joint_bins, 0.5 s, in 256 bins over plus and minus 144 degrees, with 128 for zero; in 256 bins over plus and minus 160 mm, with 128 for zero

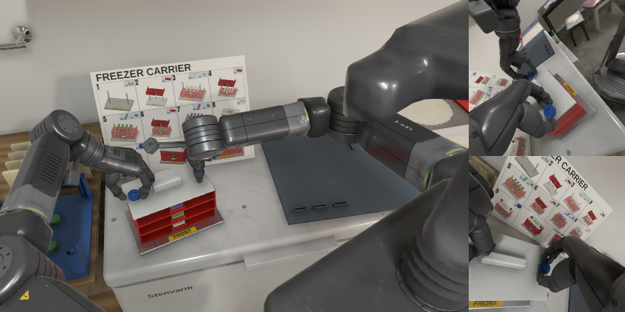R joints 79 13 -85 90 42 -99 98, 525 -20 137, 0 0 -100, 90 -44 0, 30, tips 15 24 125, 24 68 126, 6 68 125, -10 42 56, -22 42 51. L joints 79 28 -76 57 114 -84 -80, 543 139 137, 0 -1 -100, 28 96 -1, 28, tips 14 -22 124, 24 -67 127, 6 -65 124, -10 -42 56, -22 -42 51. Torso joints 356. Base. Camera -43 246 782, 61 -39 -69, -54 -84 0

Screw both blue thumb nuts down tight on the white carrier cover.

129 137 127 134 131 147 104 75 128 130 127 128 128 128 128 128 128 128 127 133 128 127 133 127 138 126 146 118 147 163 74 128 127 128 128 128 128 128 126 128 128 128 128 128 128 128 128 128 128 128
